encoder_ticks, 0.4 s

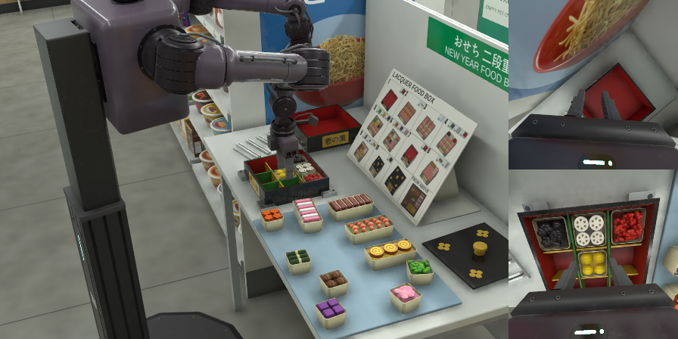R joints 78 8 -111 80 -66 -8 -7, 439 1 52, 0 0 -100, -18 -98 0, 57. L joints 87 23 -102 45 -68 -9 -32, 697 281 175, 27 19 -95, 57 -82 0, 30. Torso joints 785. Base. Camera -360 -1399 980, 39 78 -50, 88 -48 -6
2933,2144,788,2960,1300,1953,1964,57,3033,2308,886,2563,1273,1943,1682,30,785,0,0,2048

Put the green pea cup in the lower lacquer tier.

2965,2153,788,2995,1288,1970,1986,57,3035,2309,886,2565,1271,1943,1682,30,784,0,0,2048
